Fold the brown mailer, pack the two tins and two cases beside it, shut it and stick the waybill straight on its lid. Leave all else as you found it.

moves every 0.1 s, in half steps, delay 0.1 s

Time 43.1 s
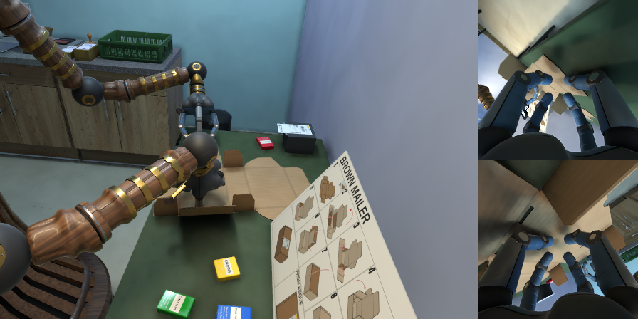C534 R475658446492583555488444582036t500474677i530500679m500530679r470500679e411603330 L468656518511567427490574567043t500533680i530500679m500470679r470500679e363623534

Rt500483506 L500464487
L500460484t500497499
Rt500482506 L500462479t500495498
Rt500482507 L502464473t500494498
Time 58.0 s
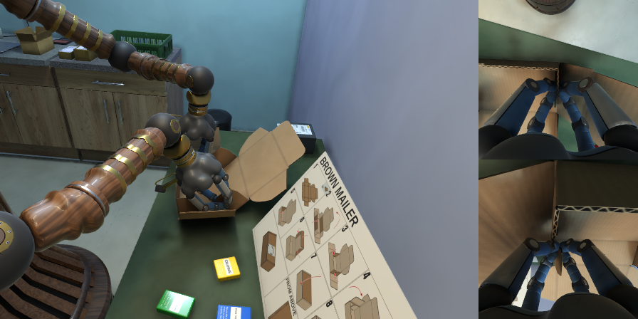C534 R494655427552585511545463581003t500490677i511504677m499514678r488499677e420590323 L468656479493600498417495555003t500511676i511499677m501488677r489501677e394593549

Lt502488493r514499492
R503504497 Lt502488493
R501500493 Lt502488492r513498492
R499500492t500504498i494497497m500492496r506500497 Lt502488493i482503489m492521486
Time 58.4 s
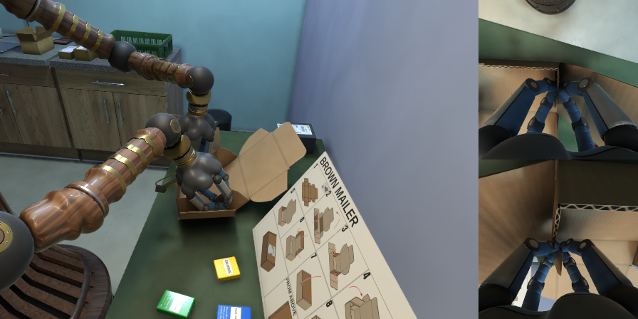C534 R495655427552585511544463581004t500490677i511504677m499514678r488499677e420590323 L468656479493600498417495555003t500511677i511499677m501488677r489501677e394593549

R498500496t500501500i500501500m499500500r501500500 Lt502488493
R498500499t500499500i501500500m500501500r499500500 Lt502488493
Rt500498499i501500499m500501499r499500499 Lt502488493r512498493
Rt500498499i502499499m500501499r498500499 Lt502489493
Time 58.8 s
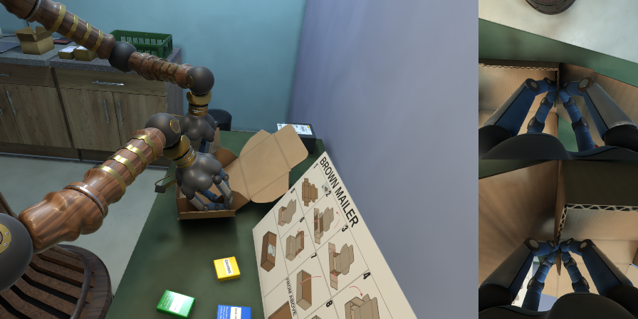C534 R495655426552585511544463581007t500489677i512505678m499516679r486499678e419590322 L468656479493600498417495555003t500511677i511499677m501488677r489501677e394593549

Rt500491501i508498501m501506500r493500501 Lt502489493i483504489
Rt500491502i509497501 Lt502489493
Rt500492502i508497502 Lt502489493
Rm500503500r497501501 Lt502488493i482504489m492522485
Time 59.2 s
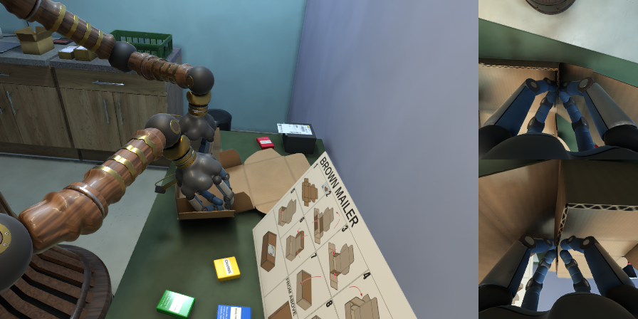C534 R495655426552585510545463581021t500480678i519502678m500521679r480499678e419590322 L468656479493600498417495555003t500511676i511499677m501488677r489501677e394593549

Lt502488493r513497492
R503496500499500507500t500499500 Lt502488493
R510490501498502522500r499500500 Lt502488493m492522484
R516486500494502532500 Lt502488493
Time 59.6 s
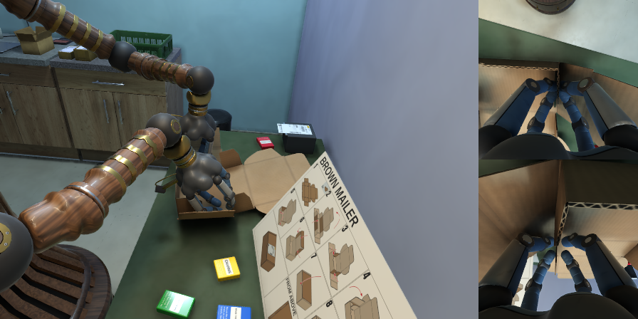C534 R495655426550586510545464581025t500478679i522501679m500523679r478500679e420589323 L468656479493600498417495555003t500511677i511499677m501488677r489501677e394593549

R517486501493502533500e553458539 Lt503488493
R516486503495502535500 Lt503488493
R516484503495502535500 Lt503488493
R517484501495502535500 Lt503488493m492523484
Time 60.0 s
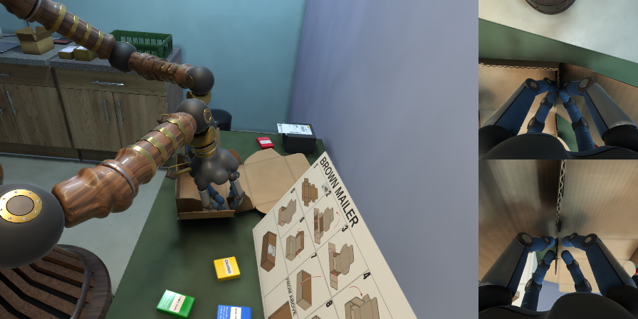C534 R498653426528596505554480582026t500477679i522501679m500523679r478500679e430582330 L468656479493600498417495555003t500511677i511499677m501488677r489501677e394593549

R517486501493502533500 Lt503488493
R517488501493502533500 Lt503488493r513497493
R516488503493504533500 Lt503488493
R516488503493504533500 Lt503488493m491523484
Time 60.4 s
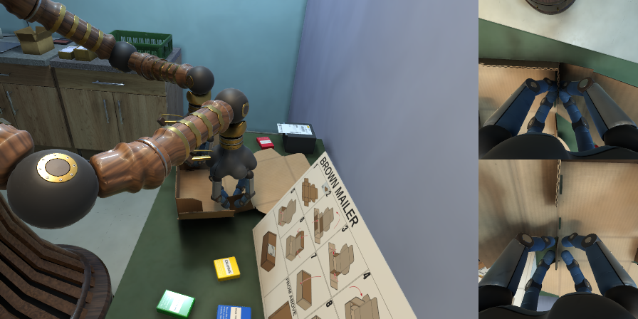C534 R501650426502600500558499581026t500477679i522501679m500523679r477500679e438575342 L468656479493600498417495555003t500511677i511499677m501488677r489501677e394593549

R516488500494502532500 Lt503488493
R510492501497502526500 Lt503488493i482505489
R504494501 Lt503488493i483505489
Lt503488493r512496493
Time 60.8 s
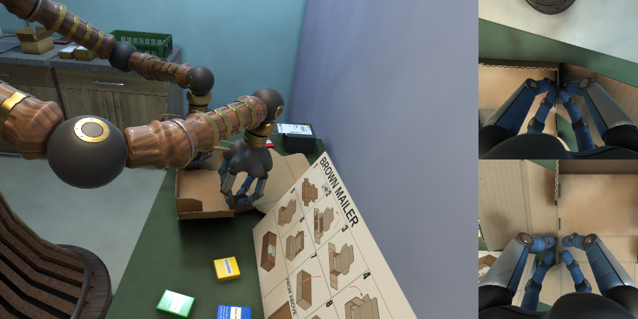C534 R504648427477597497558517580026t500477679i522501679m500523679r477500679e444569357 L468656479493600498417495555003t500511677i511499677m500488677r489501677e394593549

Lt503488493
Lt503488493
Lt503488493
Lt503488493
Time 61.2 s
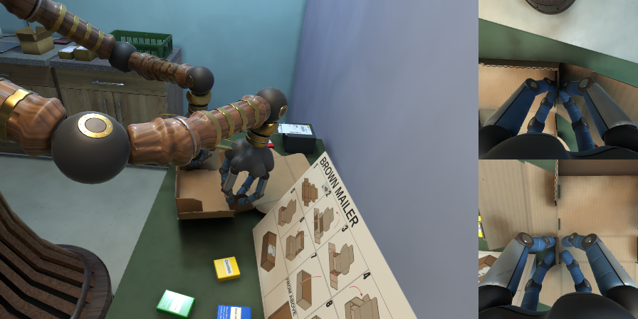C534 R504648427477597497558516580026t500477679i522501679m500523679r477500679e444569357 L468656479493600498417495555003t500511677i511499677m500488677r489501677e394593549

R497500500 Lt503488493
Lt503488493
R498500499 Lt503488493i483505490
Re505492509 Lt503488493
Lt503488493
Lt503488493
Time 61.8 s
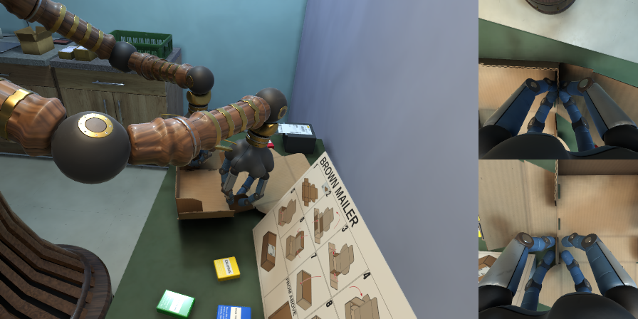C534 R504648427477597496558516580026t500477679i522501679m500523679r477500679e445569357 L468656479493600498417495555003t500511677i511499677m500488677r489501677e394593549

R500502497 Lt503489493r512495493
R503504497t500502500i497499500m500498500r503500500 Lt503489493i484506490
R501502498499500502500t500505500i495499500m500496500r505500500 Lt503489493
R498500499i495500500m500496500r505500500 Lt503489494
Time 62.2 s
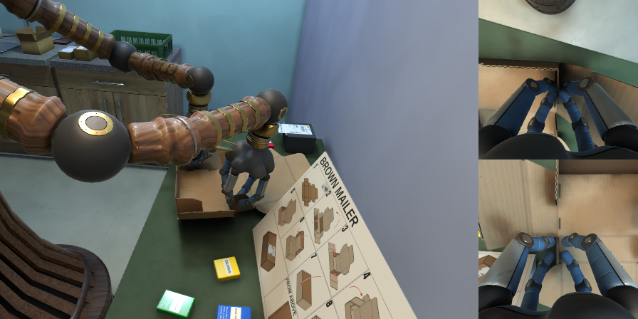C534 R504649427477597496558517580024t500478679i521500679m500522679r479500679e445568358 L468656479493600498417495555003t500511677i511499677m500489677r489501677e394593549

Rt500505500i494500500m500495500r505500500 Lt503488493i483506489
Rt500505500i494500500m500495500r505500500 Lt503488493m492523483
Rt500505500i494500500m500495500r505500500 Lt503488493
Rt500505500i494500500m500495500r506500500 Lt503488494
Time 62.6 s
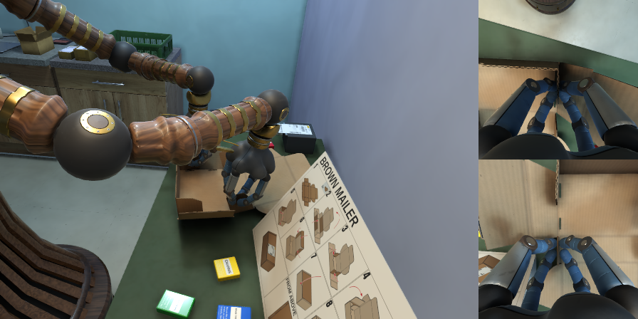C534 R504649426476597496558517580014t500484679i516500680m500517679r484500679e445568358 L468656479493600498417495555003t500511677i511499677m500489677r489501677e394593549

Rt500499500i499500499m500494500r506500500 Lt503488493
Rt500505497i491500495m500493496r507500496 Lt503488493m492523484
Rt500514491i478499486m500481487r519500486 Lt503489493i484506490m492522484r511495493
Rt500523485i468499477m499471478r530501477 Lt503489494i485506491m492522485r511495494
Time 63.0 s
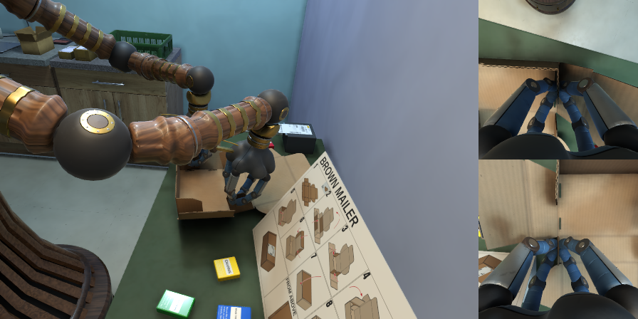C534 R504649427477597496558517580008t500486679i513501680m500514680r488499680e445568358 L468656479493600498417495555003t500511677i511499677m500488677r489501677e394593549

Rt500523484i467499475m499469476r532501475 Lt503490494
Rm499470478r531501477 Lt503490494
Rt500521486i468498476m499470478 Lt503490494m492521485r510495494
Lt503490494i485507491
Ri468497476 Lt503490494
Lt503490494
Lt503490494
Lt503489494
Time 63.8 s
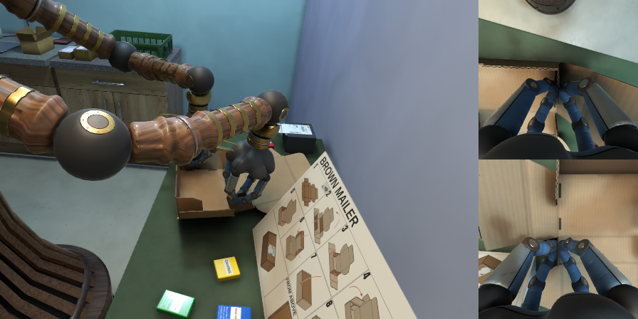C534 R504649427476597496558517580004t500488677i510501678m500512677r490499678e445568358 L468656479493600498417495555003t500511677i511499677m500488677r489501677e394593549

R498496499 Lt503489494m492522485r511494494
Lt503489494
Lt503489494
Ri468496477r530502478 Lt503490493m492521485r510494494
Lt503490494
Lt503490494i486507492m493521486r510494495
R494496498502500491500 L497508500t503489494i485507491m493522485r511494494
R483494499504500477500 L499512502t503489493i484507490m493523484
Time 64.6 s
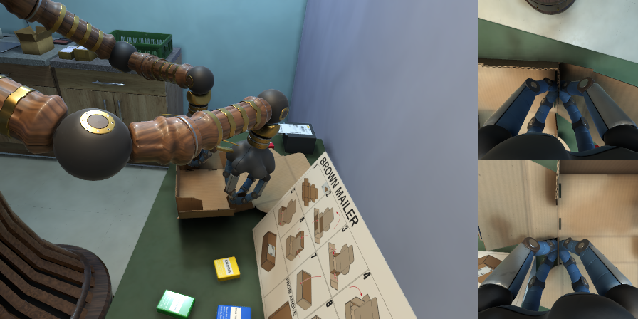C534 R504649427476597496558517580004t500488677i510501678m500512677r490499678e445568358 L468656479493600498417495555003t500511677i511499677m500488677r489500677e394593549

R473496495504500467500 Lt503489493
R470496496505500465500 L497510500t503489493
R471496497507500464500e468522432 Lt503489493
R471500497505500463500i468495476m498470478r530503477 Lt503488493r512494493
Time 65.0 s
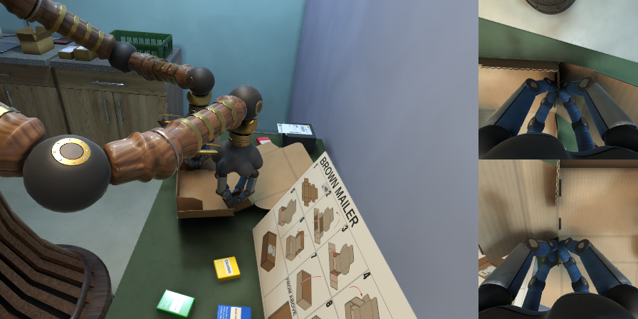C534 R501648426498600499560502580003t500489677i510501678m500512677r489499678e439573343 L468656479493600498417495555003t500511677i511499677m500488677r489500677e394593549

R470502496505500463500 Lt503488493m492524483
R471504497507500464500 Lt503488493
R471506497507500464500 Lt503488493
R473508495504500464500 Lt503488493
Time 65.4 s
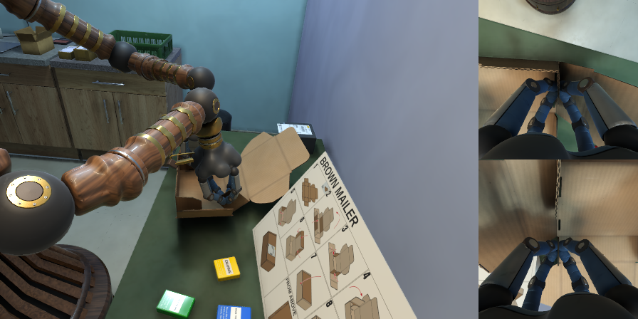C534 R496649425526597503557482580003t500489677i510501678m500512677r489499678e431579329 L468656479492600498417495555003t500511677i511499677m500489677r489500677e394593549

R473512498504500467500 Lt503488493
R476514498506500471500i468493477r531503477e465526473 Lt503488493i484508490
R477516499504500480500e473520483 Lt503488493
R480516499501498490500 Lt503488493
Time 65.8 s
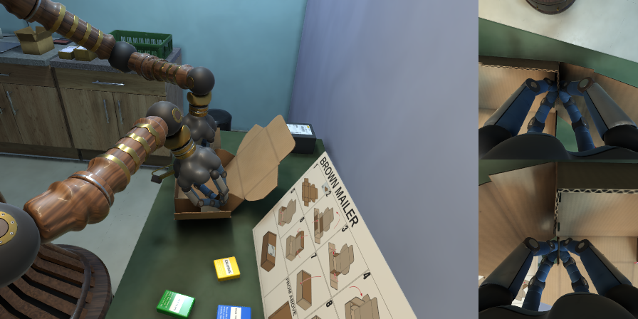C534 R491651424550586507551464578003t500489677i510501678m500512677r489499678e421587321 L468656479492600498417495555003t500511677i511499677m500489677r489501677e394593548

R480520499 Lt503488493
R483522499 Lt503488493
R483526499 Lt503489493
R484530500 Lt503489493
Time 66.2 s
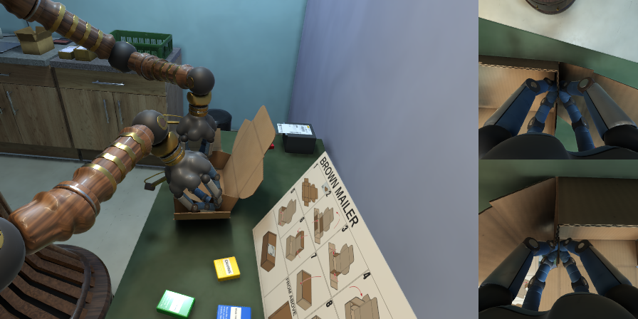C534 R488653424553584508549462578003t500489677i510501678m500511677r489499678e418589320 L468656479493600498417495555003t500511677i511499677m500489677r489501677e394593548

R488528498i469491476r530505477 Lt503489494
Lt503488494
Lt503488493
Lt503488493r512493493
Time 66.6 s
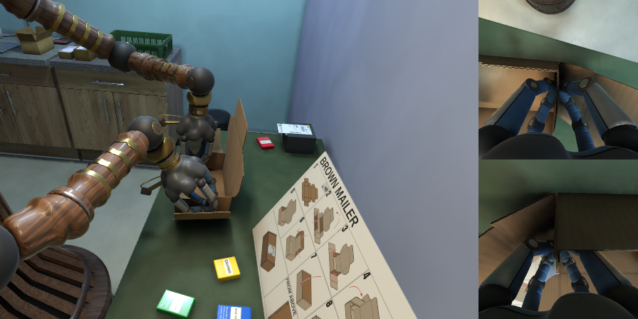C534 R486656424554584508549461578002t500489677i510501678m500511677r490498677e416591319 L468656479493600498417495555003t500511677i511499677m500489677r489501677e395593548

R500510500m498472479r529506478 Lt503489493i485508491m493523483
R497512500 Lt503489494m493522484r511493494
R493514499t501521486i468490476r529507478 Lt503490494i486508491
R491514498 Lt503490494
R493512499 Lt503490494m493522485
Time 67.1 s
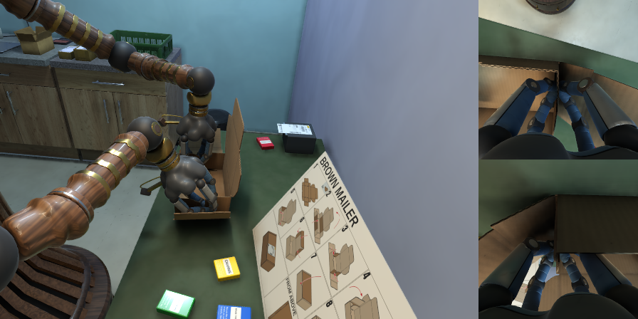C534 R485657424554584508549461578002t500489677i510501678m500511677r490498677e416591319 L468656479492600498417495555003t500511677i511499677m500488677r488500677e395593548

Lt502494497i492504496m496513492r506496497
Rt501521486i468489476m498472480 Lt500499500i499500500m500501500r501500500
Lt500501500i501500500m500499500r499500500
Lt500501500i501500500m499499500r498500500
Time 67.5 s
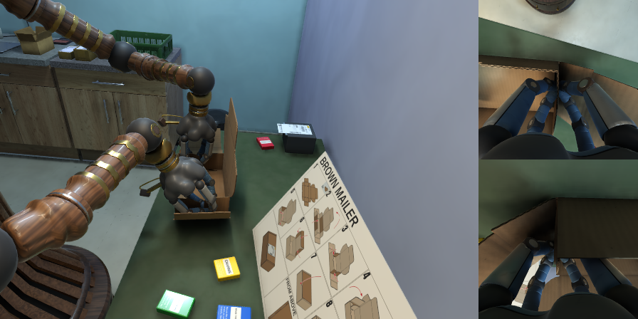C534 R485658424554584508548461578002t500489677i510501678m500511677r490498677e416592319 L468656479493600498417495555006t500512678i512499678m501487678r488501678e394593548

Rt501521486i468488475r529508479 Lt500502499i501501499m499499499r498500499
Lt500502499i502500499m499498499r497500500
Lt500506500i506501500m499494500r493499501
Lt500508501i508501501m499493501r492499501
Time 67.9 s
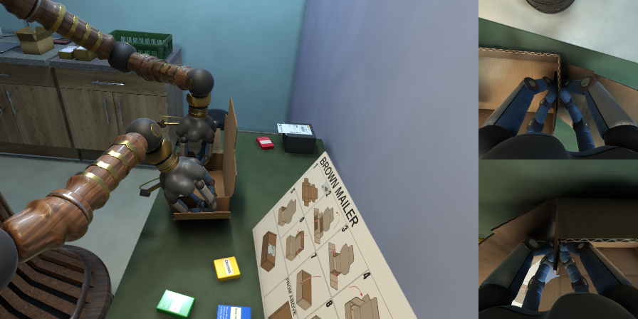C534 R485658424554584508549461578002t500489677i510501678m500511677r490498677e416592319 L468657479493600499417495555010t500515677i514499677m501485677r486501677e394594548

Lt500505502i506501502
Lt500502501m500497501r495500501
Rt501521486i468487475r529509479 L497486500t500505501i506500501m500494501r490500502
L493460499t500511500i511500500m500489501r484500501
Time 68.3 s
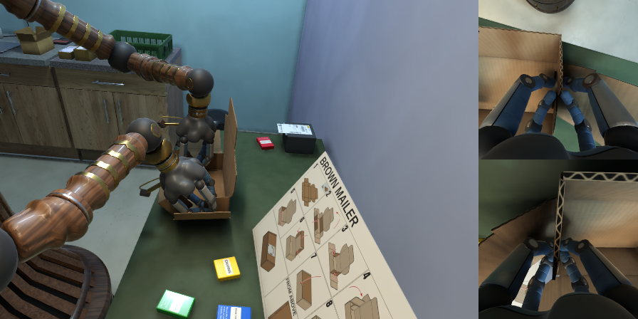C534 R485658424554584508549461578002t500489677i510501678m500511677r490498677e416592319 L468657479493600499417495555024t500522679i522500679m500479678r478500678e394593549

L490442499t500513500i513500500m500487500e516470516
Rt501521486i468486475 L490436499m500490500r492500500e525448526
L490438499496500499500r498500500e517456527
L488444498487500500500
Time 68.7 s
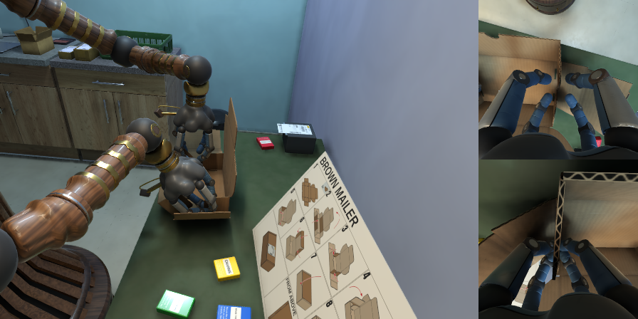C534 R485658424554584508549461578002t500489677i510501678m500511677r490498677e416592319 L466645479494600499417496555050t500535679i534500679m500466678r464500679e397586554

Rt501521486i468485474m497473481r529510479 L487454500477500499500i501500500
L489470501469500497500
L492482501464500496500
L491490498461500496500
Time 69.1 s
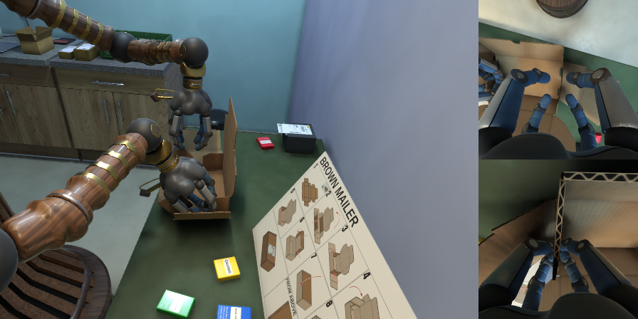C534 R485658424554584508549461578002t500489677i510501678m500511677r490498677e416592319 L464637478496599483417506555052t500536679i535500679m500464679r464500679e391588558

L491494498461500496500
Rt501522485i467484474r529511479 L493496499463498495500
L491496498464498496500
L493496496464500496500e448540493
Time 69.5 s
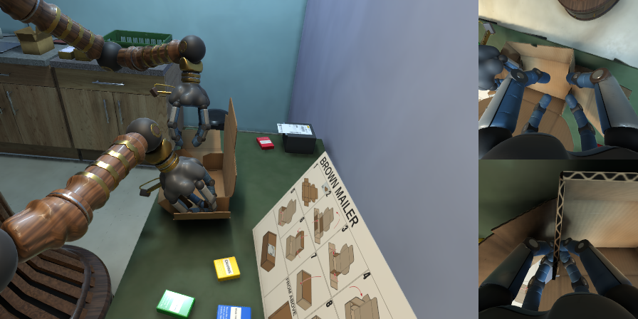C534 R485658424554584508549461578002t500489677i510501678m500511677r490498677e416592319 L463635477499590456417524550052t500536679i535500679m500464679r464500679e377599559

L493498496463500495500
L491500498463500495500e449552468
L493500496463500495500e454554459
L493500496464500496500
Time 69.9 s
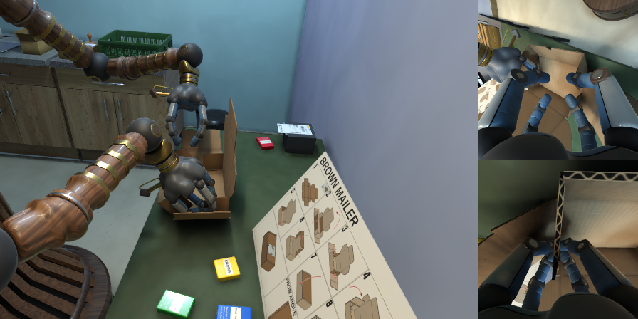C534 R485658424554584508549461578002t500489677i510501678m500511677r490498677e416592319 L462634475502574433418540541052t500536679i535500679m500464679r464500679e365609555

L493500496464500496500
Rt501522485i467483473r529512478 L494500495464498496500
L494500495470498498500
L494500498486500498500
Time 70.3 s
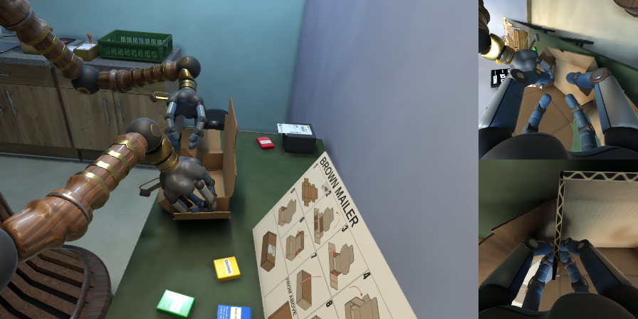C534 R485658424554584508549461578002t500489677i510501678m500511677r490498677e416592319 L461633474505550414420553526052t500536679i535500679m500464679r464500679e355620545

hold
L498498499500500500500
hold
Rt501522485m497474482r529513479 L500504500
L504516498
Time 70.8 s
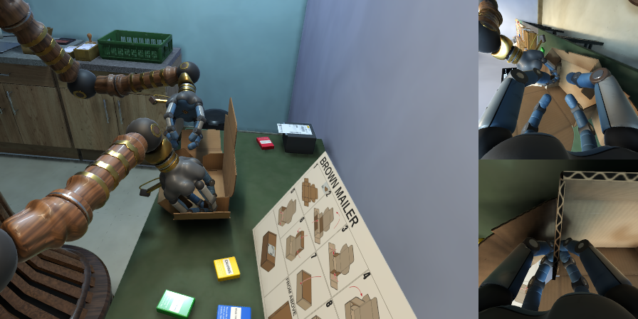C534 R485658424554584508549461578002t500489677i510501678m500511677r490498677e416592319 L460633473505547412420555524052t500536679i535500679m500464679r464500679e354620545

L504524498
L501526498
L506520499500500497500
L515508497501500493500
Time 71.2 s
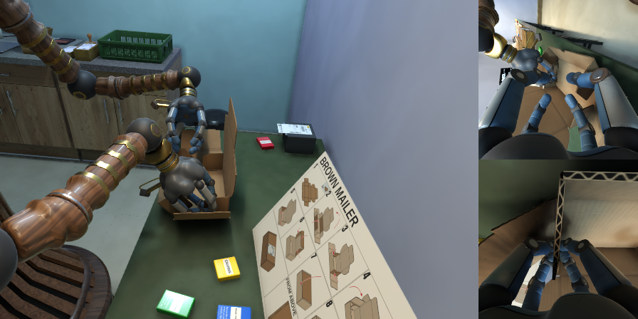C534 R485658424554584508549461578002t500489677i510501678m500511677r490498677e416592319 L461638473505547412420555524052t500536679i535500679m500464679r464500679e355621543

L524504496502500488500
L528504495503500487500t500506502e518492507
L528504495502500486500t500507503e516492506
Rt501522485r529514479 L527506496502498486500t500508503
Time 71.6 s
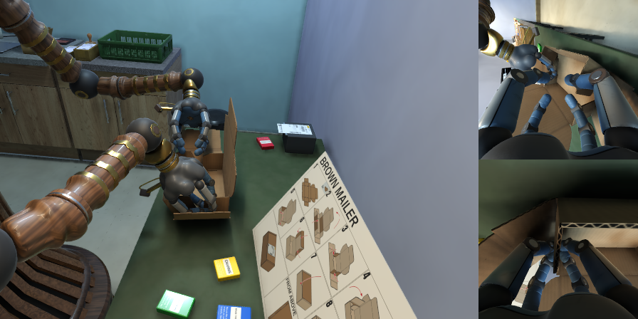C534 R485658424554584508549461578002t500489677i510501678m500511677r490499677e416592319 L467638473508547412424560525047t500531677i535500679m500464679r464500679e359619544

L524508499502498486500t500508503
L524512502502500486500
L520510501500500487500t500508503
L512508502r495500501
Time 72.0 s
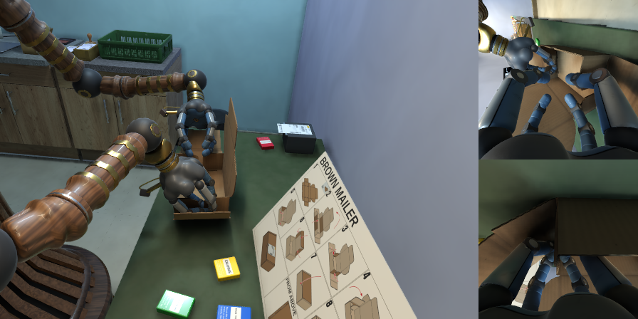C534 R485658424554584508549461578002t500489677i510501678m500511677r490499677e416592319 L472640473512547413430566526050t500534678i535500679m500464679r468500678e360619544

L503506500r494501502
Lr493501502
Rt501522485r528515479 Lr492502503
Lr492502503
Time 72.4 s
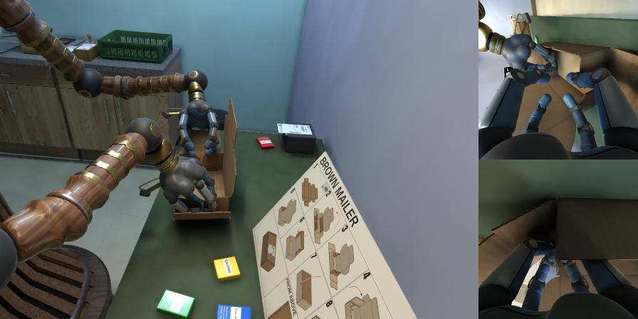C534 R485658424554584508549461578002t500489677i510501678m500511677r490499677e416592319 L474640473514547413432568526052t500536679i535500679m500464679r468499678e360619544

Lr491503503
Rt501522485 Lt500506501
Rt501522485 Lr491503502
Rt501522485r528516479
Rt501522485 Lr491504502
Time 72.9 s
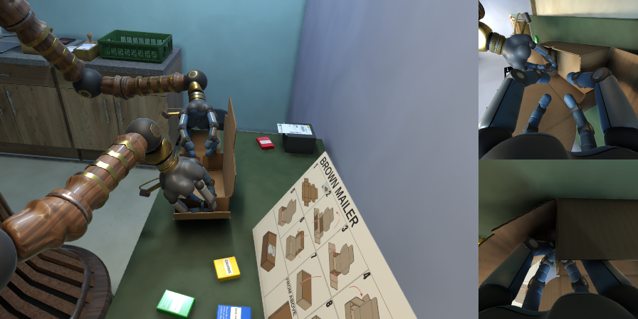C534 R485658424554584508549461578002t500489677i510501678m500511677r490499677e416592319 L474640473514547413432568526052t500536679i535500679m500464679r466499679e360619544

Rt501522485 Lr491504502
Rt501522485m496474483 Lt500505502
Rt501522485 Lr491505502
Rt501522485 Lt500504502
Rt501522485m496474482 Lr491505502
Rt501522485
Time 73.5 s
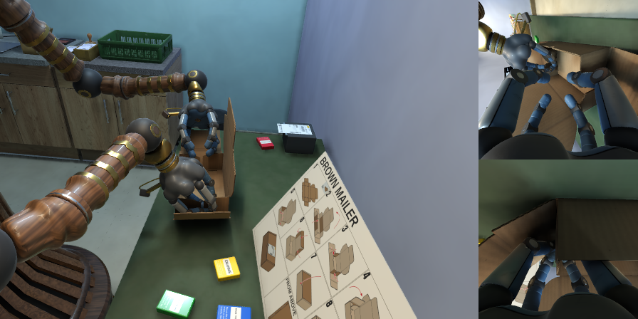C534 R485658424554584508549461578002t500489677i510501678m500511677r490499677e416592319 L474640473514547413432569526053t500537679i535500679m500464679r465499679e360619544

Rt501519487i468491475m497478485r526509481 Lr491506502
Rt500508495i487493492m498490495r511504494
Rt500499500i501500500m500500501r499500500 Lt500503501
Rt500499500m500501500
Rt500499500i501499500m500501499r499501500 Lr491506502
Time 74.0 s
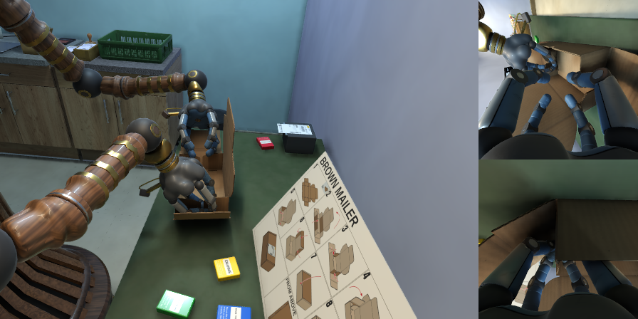C534 R485658424554584508549461578005t500488678i511502679m500512678r489498678e416592319 L474640473514547413432569526053t500537679i535500679m500464679r465499679e360619544

Rt500498499i501499499m500501498r499501499
Rt500496499i504499499m500503499r496501499 Lt500503500
Rt500495500i509498499m500505500r493501500
Rt500495501i510497500m500505501r492502501 Lt500502500
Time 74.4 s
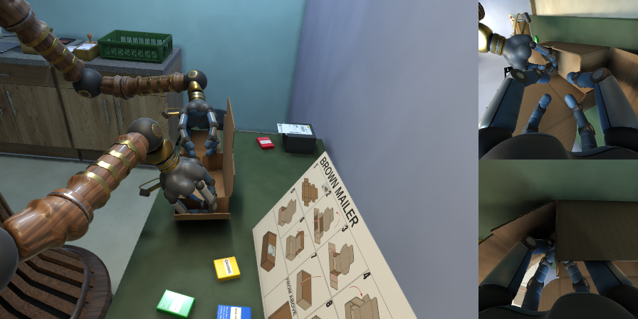C534 R485658424552585508549462579010t500485677i513502678m500515677r486498677e416592319 L474640473514547413432569526053t500537679i535500679m500464679r465499679e360619544

Rt500496502i510497501
R497500500t500496502m500502501r498501501 Lr491507502
R496480499t500496502i505499502r500500501 L498510499498500499500
R496452499t500493502i505499501m500504501r498500501 L498510499499500494500t500503502r491507503
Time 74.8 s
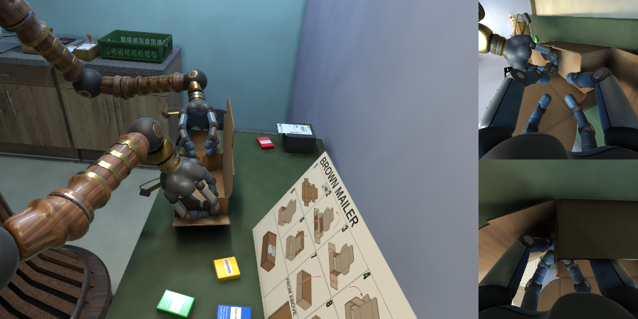C534 R484658424552585508549462579019t500481678i523499678m500520678r479500678e416592319 L474640473514547413432569526052t500536678i535500679m500464679r464499679e360619544

R496430499t500491500i508500500m500509500r492500500e519472495 L497510500
R496420499i505501500m500509500e524466494
R497412495503500503500i502501500e520464488 L498510499t500505502
R496408489506500508500
